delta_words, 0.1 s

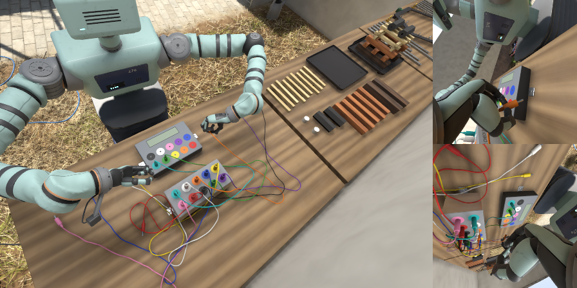R -98 552 179, 99 10 7, -12 69 71, 11, tips 14 23 90, 14 56 92, 5 36 62. L 63 688 407, -21 91 -35, 97 22 -2, 1, tips 15 -29 90, 16 -47 91, 5 -38 52. Base. Camera 1584, 12 88 46, 99 -14 0

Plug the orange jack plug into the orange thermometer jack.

R right 0 tipaway 0 close 1t500500500i500500500m500500500 L left 20 up 9 near 23 tipnear 13 cw 6 tipright 2 close 1t503482490i504517489m500500500 B500500500
